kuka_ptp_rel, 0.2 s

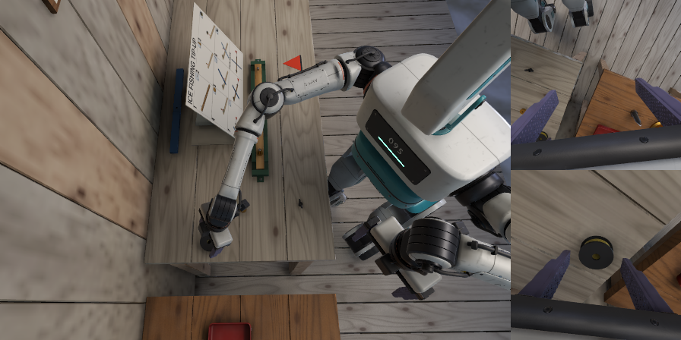R joints 97 10 -115 55 -86 62 -128, 678 -111 36, 34 -3 -94, 10 99 0, 84. L joints -25 140 57 105 138 -94 52, 360 200 321, 0 0 -100, 0 100 0, 128. Torso joints 318. Base. Camera 610 148 1074, -17 -35 -92, -86 51 -4

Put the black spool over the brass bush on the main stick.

R: PTP_REL {A1 -1.28, A2 -0.36, A3 -0.36, A4 -0.63, A5 -0.56, A6 -1.04, A7 0.19}
